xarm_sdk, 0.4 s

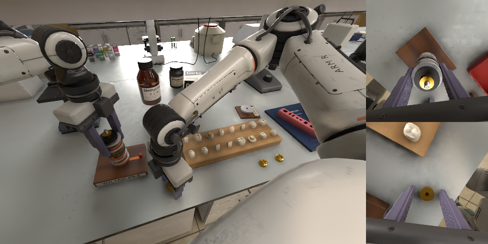R 315 -112 14, 0 0 -100, -100 -7 0, 56. L 474 -7 120, 0 0 -100, 67 -74 0, 56. Base. Head -32 43. Camera 140 -44 451, 62 -39 -68, -53 -85 0
right.set_servo_cartesian([315.0, -112.4, 14.1, -179.9, 0.1, -85.9])
right.set_gripper_position(369)
left.set_servo_cartesian([473.6, -7.5, 120.4, 180.0, 0.0, 42.0])
left.set_gripper_position(373)
base.move(0.0, 0.0, 0.0)
head.move(-32.1, 42.9)

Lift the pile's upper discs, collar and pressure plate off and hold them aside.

right.set_servo_cartesian([315.1, -112.4, 14.1, -180.0, 0.1, -85.9])
left.set_servo_cartesian([473.5, -7.2, 129.4, 179.9, -0.1, 42.0])
left.set_gripper_position(303)
base.move(-0.2, 0.0, 0.0)
